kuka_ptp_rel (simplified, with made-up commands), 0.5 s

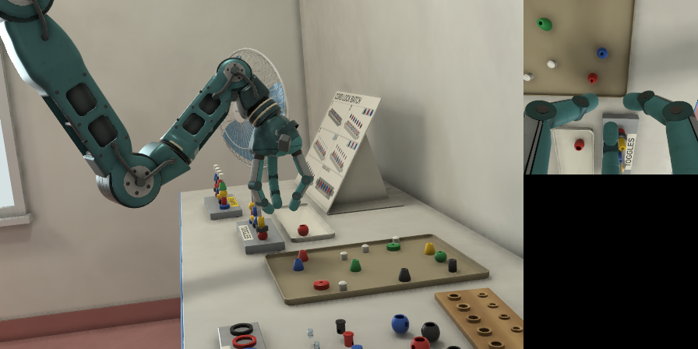R joints -18 18 112 -33 -103 -143, 479 67 897, -1 -3 -100, -82 57 0, 33, tips 0 -25 152, 22 12 152, -22 13 152. Torso joints 661. Base. Camera 182 -1030 1163, 23 96 -18, 96 -25 -9

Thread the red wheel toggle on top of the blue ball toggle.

PTP_REL {A1 10.15, A2 -0.81, A3 -5.42, A4 -3.26, A5 1.12, A6 10.84}
GRIP(33.2)
